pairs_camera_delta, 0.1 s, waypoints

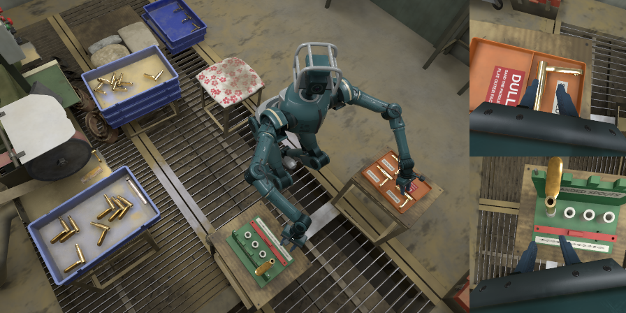R 254 436 1552, -23 68 69, -84 -50 22, 44. L 1007 204 1884, 26 78 56, -82 49 -29, 36. Base. Camera 2259, 2 -48 -88

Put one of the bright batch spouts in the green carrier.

R: position x=+0 y=+0 z=+0 | L: position x=+1 y=+1 z=+2 rotation rx=+0.0 ry=-0.2 rz=-0.4 | base forward=+1 left=+1 turn_left=+0.0
